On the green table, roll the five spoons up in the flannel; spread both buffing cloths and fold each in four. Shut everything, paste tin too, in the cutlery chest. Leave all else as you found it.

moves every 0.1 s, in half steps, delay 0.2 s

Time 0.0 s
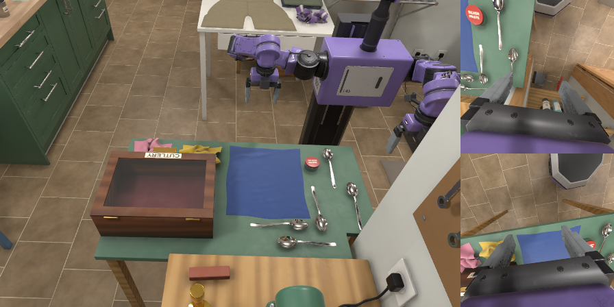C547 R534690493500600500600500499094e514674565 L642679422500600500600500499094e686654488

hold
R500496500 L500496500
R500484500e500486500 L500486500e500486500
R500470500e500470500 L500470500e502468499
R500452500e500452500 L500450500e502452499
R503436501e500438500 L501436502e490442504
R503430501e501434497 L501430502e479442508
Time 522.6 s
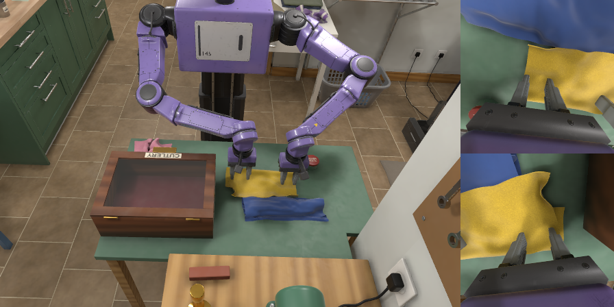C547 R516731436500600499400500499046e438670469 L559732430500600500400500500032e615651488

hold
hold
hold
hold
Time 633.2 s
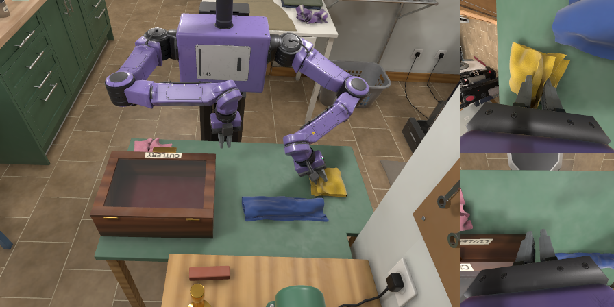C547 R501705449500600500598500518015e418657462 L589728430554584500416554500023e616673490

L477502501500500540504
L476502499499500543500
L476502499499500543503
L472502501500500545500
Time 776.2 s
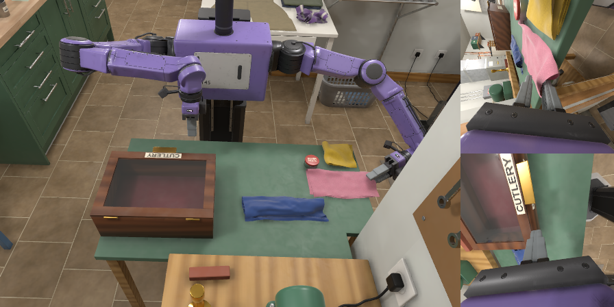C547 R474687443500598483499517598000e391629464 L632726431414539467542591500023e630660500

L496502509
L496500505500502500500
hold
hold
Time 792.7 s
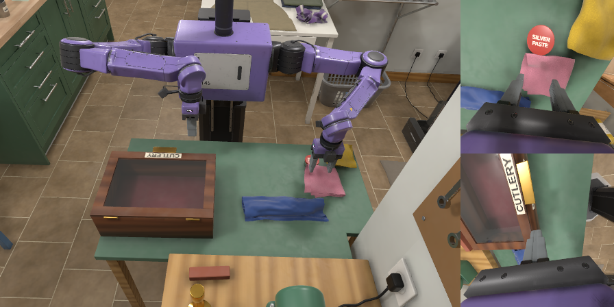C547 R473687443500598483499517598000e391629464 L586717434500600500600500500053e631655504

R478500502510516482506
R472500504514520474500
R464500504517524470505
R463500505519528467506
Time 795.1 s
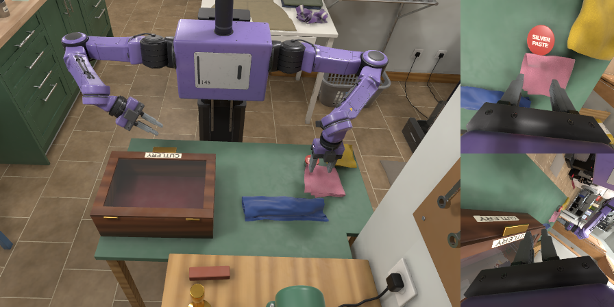C547 R445686447583556495549433556019e364658526 L586717434501600500600499500053e631654504

R473510510521528465500
R475512509521528465500
R478512507519528467500
R483514506519530467503
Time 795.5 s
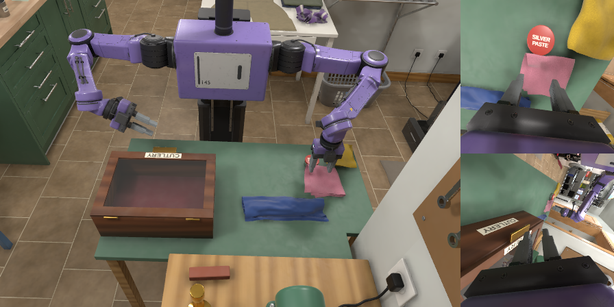C547 R441688448591540486542419540023e366660536 L586717434501600500600499500053e631654504

R488516503519530467500
R493518500521528465500
R495522496521528465500
R497526492521528465500
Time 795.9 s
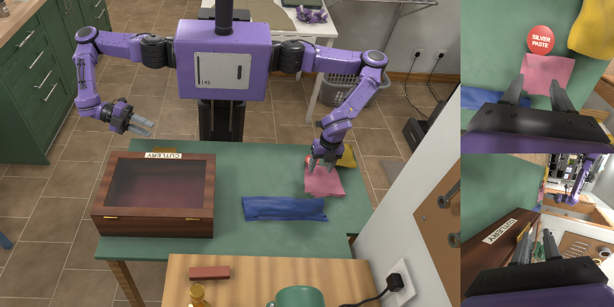C547 R438690449594525475531408525026e369662544 L586717434501600500600499500053e631654504

R498530489519530467500
R498536489519530467504
R501538490517528468500
R501538490517524470500
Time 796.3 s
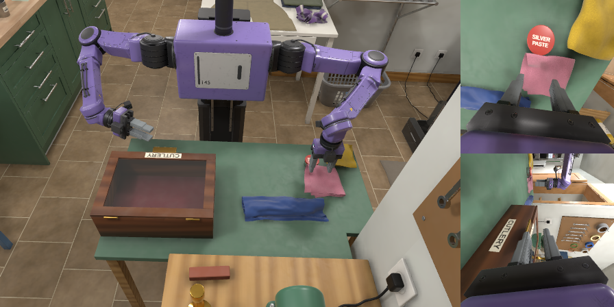C547 R438695448592511462516402511030e371664547 L586717434501600500600499500053e631654504

R501532490514520477500
R502526492511514484500
R501516494508510490500
hold
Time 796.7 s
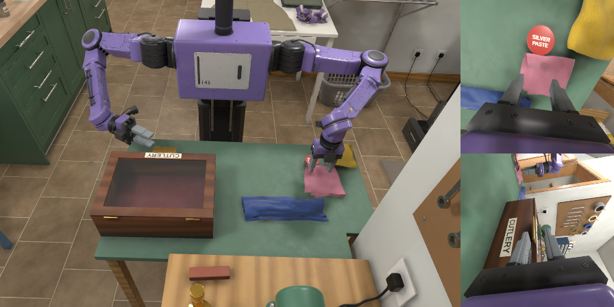C547 R438700446588501452502400502030e372667548 L586717434501600500600499500053e631654504

hold
hold
hold
R502500499
R505500497
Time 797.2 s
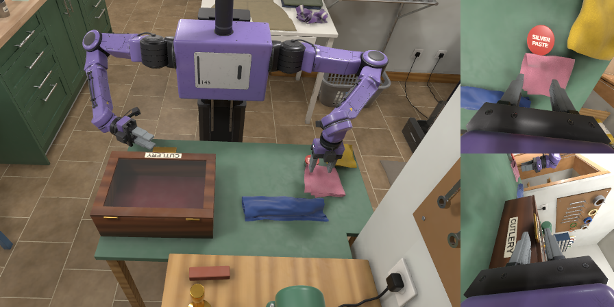C547 R438701446587500450500400500030e372668548 L586717434501600500600499500053e631654504

R511500495
R513500494499500498497
R515500493499500498497
R513500494
R513500494
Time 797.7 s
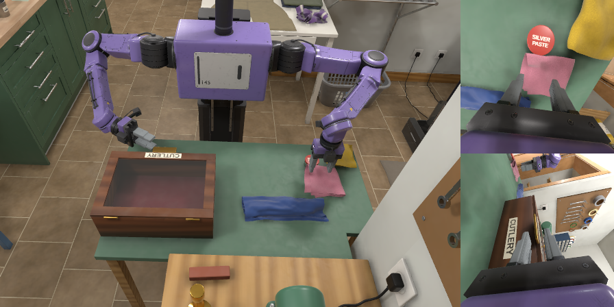C547 R440701445587500450500400500027e372668547 L586717434501600500600499500053e631654504

R513500494
R515500493
R515500493
R515500493
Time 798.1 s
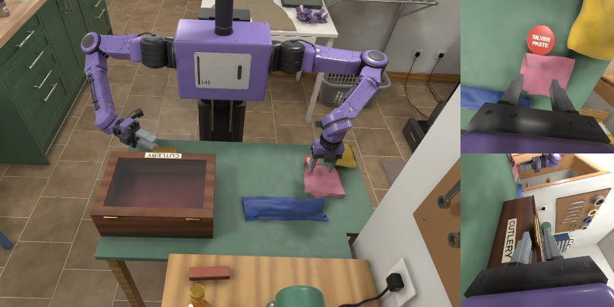C547 R442701444587500450499400500027e371669545 L586717434501600500600499500053e631654504

R515500493
R515500493
R515500493
R515500493
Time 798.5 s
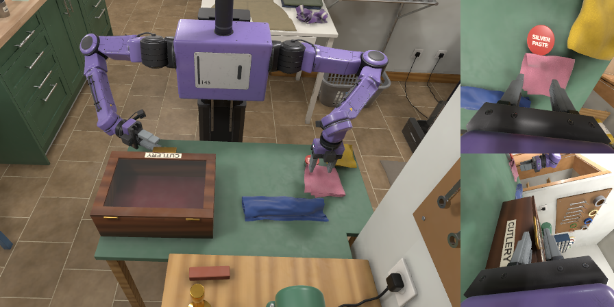C547 R444701443587500450500400500027e370669543 L586717434501600500600499500053e631654504

R515500493500500500497
R513500494500500500497
R513500494
R513500494
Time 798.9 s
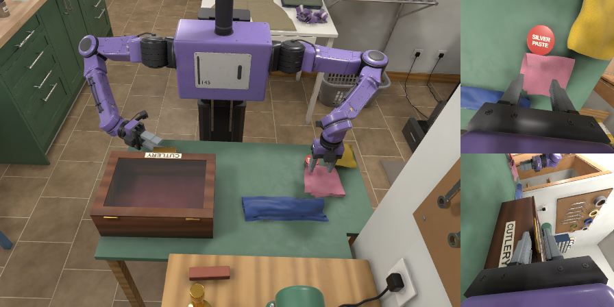C547 R447701442587500450500400500024e370670541 L586717434501600500600499500053e631654504

R512498492
R508496495500500500496
R505492497
R502490499503500501500
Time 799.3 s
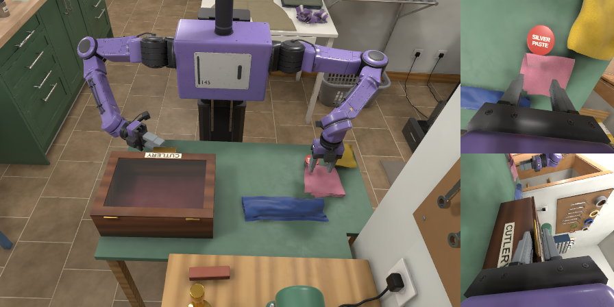C547 R449701441587500450500400500020e369670539 L586717434501600500600499500053e631654504

R502486499
R502484499503500501500
R502482499503500501500
R500482500504498500500
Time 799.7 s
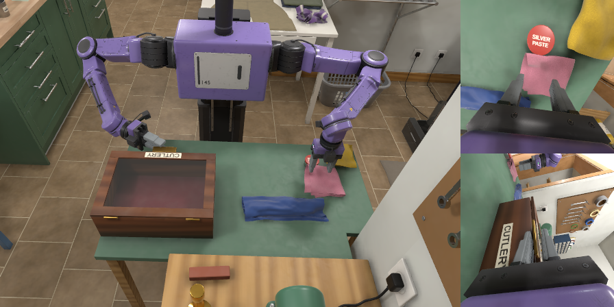C547 R449700440587500450500400499020e369669539 L586717434501600500600499500053e631654504

R500484500504498500500
R500484500504498500500
R502484499504498500500
R501484497504498500500
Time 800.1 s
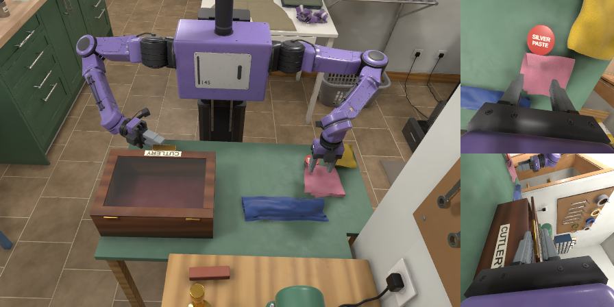C547 R449697440587502451500400497020e369668539 L586717434501600500600499500053e631654504

R501484497504498500500
hold
hold
R500496500
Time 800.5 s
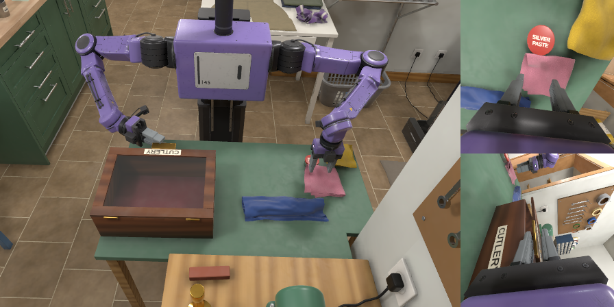C547 R449695440588503452500400494020e368667539 L586717434501600500600499500053e631654504

hold
R500498500
hold
R500496500
R501488497503500501500
R501476497507498500500
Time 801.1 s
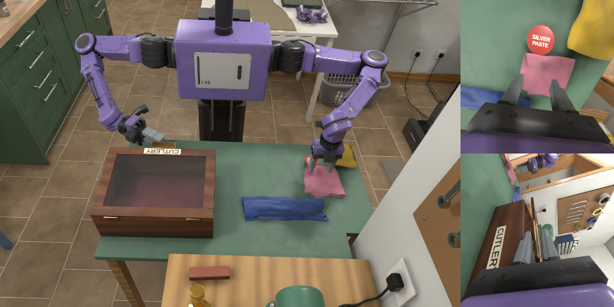C547 R449694440588503452500400493020e368666539 L586717434501600500600499500053e631654504

R501464494513498501500
R501456490514496500500
R500450488517496501500
R500446486517496501500
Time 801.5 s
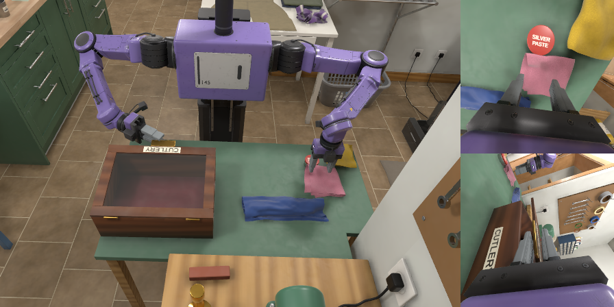C547 R449690439588506453500401488020e368664539 L586717434501600500600499500053e631654504

R499444484519498500500
R500444481518498498500
R502446480518500498500
R500446478516500499500
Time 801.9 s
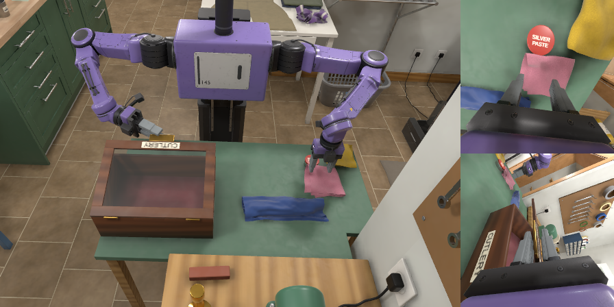C547 R449681437589511456501402478020e366660537 L586717434501600500600499500053e631654504

R501446476517502501500
R501446476517504501500
R502448473517506501500
R502448473515506502500
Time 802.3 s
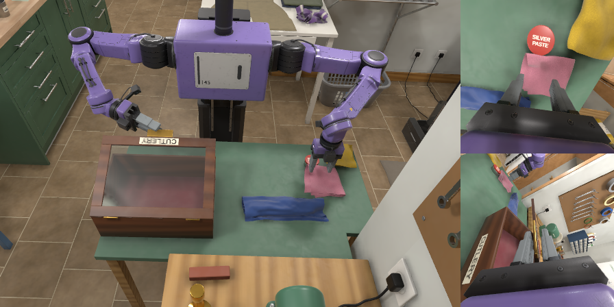C547 R449673433589515456501405469020e365657533 L586717434501600500600499500053e631654504

R502450470517508504500
R503450467519510504500
R503452467519512504500
R504452465519512504500
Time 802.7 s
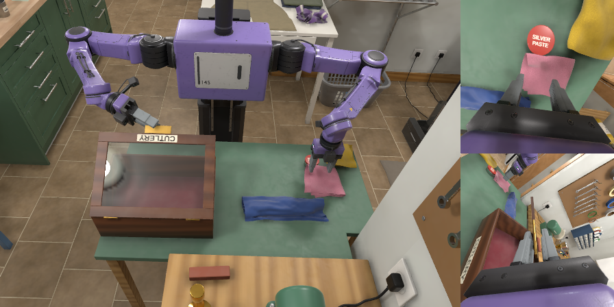C547 R449665429587521455501409459020e364655529 L586717434501600500600499500053e631654504

R502454463518512505500
R501456461517514508500
R503458460515516509500
R502458458515516509500
